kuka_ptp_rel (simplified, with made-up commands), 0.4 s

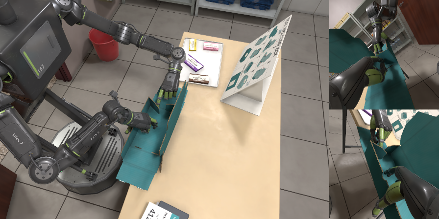R joints 42 26 -60 104 34 -74 26, 456 -31 821, -5 -7 -100, 80 59 -8, 96, tips 14 -16 120, 24 106 124, 7 106 125, -10 40 66, -21 39 60. L joints 39 28 -32 61 99 -81 -86, 508 153 813, 0 -38 -93, 1 93 -38, 0, tips 33 -78 94, 29 -111 121, 5 -40 64, -10 -37 59, -22 -37 54. Torso joints 427. Base. Camera 706 -498 1759, -16 53 -83, 96 29 0

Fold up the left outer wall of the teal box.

R: GRIP(95.6)
R: SET_thumb({thumb_x 0.2, thumb_y -0.3, thumb_z 0.9})
L: PTP_REL {A1 -11.81, A2 9.00, A3 5.60, A4 14.04, A5 2.68, A6 10.73, A7 7.28}
L: SET_index({index_x 0.5, index_y 1.3, index_z 0.2})
